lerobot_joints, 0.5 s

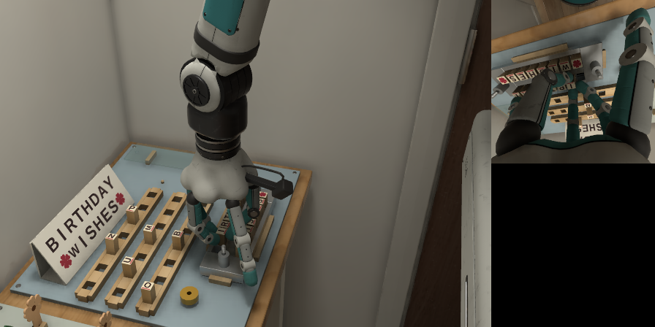R joints 19 41 121 0 18 -43, 463 -140 42, 0 0 -100, 91 41 0, 11, tips 0 -14 147, 102 -33 138, 7 10 146, -8 11 147, -103 -33 137. Torso joints 769. Base. Camera 235 445 597, 25 -78 -57, -95 -31 0
{"j1.pos": 19.2, "j2.pos": 41.5, "j3.pos": 120.7, "j4.pos": -0.5, "j5.pos": 17.5, "j6.pos": -42.9, "grip.pos": 7, "thumb_x.pos": 0.0, "thumb_y.pos": -13.9, "thumb_z.pos": 146.7, "index_x.pos": 101.6, "index_y.pos": -32.6, "index_z.pos": 138.4, "middle_x.pos": 7.1, "middle_y.pos": 10.0, "middle_z.pos": 146.3, "ring_x.pos": -8.3, "ring_y.pos": 11.3, "ring_z.pos": 146.8, "little_x.pos": -103.2, "little_y.pos": -33.2, "little_z.pos": 137.0, "t1.pos": 768.7, "forward.pos": 0.0, "left.pos": 0.0, "turn_left.pos": 0.0}

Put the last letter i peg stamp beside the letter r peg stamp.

{"j1.pos": 19.4, "j2.pos": 41.6, "j3.pos": 120.4, "j4.pos": 0.5, "j5.pos": 17.8, "j6.pos": -44.0, "grip.pos": 7, "thumb_x.pos": 0.0, "thumb_y.pos": -14.6, "thumb_z.pos": 146.6, "index_x.pos": 101.6, "index_y.pos": -32.5, "index_z.pos": 138.5, "middle_x.pos": 7.3, "middle_y.pos": 10.4, "middle_z.pos": 145.6, "ring_x.pos": -8.1, "ring_y.pos": 11.9, "ring_z.pos": 146.3, "little_x.pos": -104.1, "little_y.pos": -33.2, "little_z.pos": 137.0, "t1.pos": 768.6, "forward.pos": 0.0, "left.pos": 0.1, "turn_left.pos": 0.0}
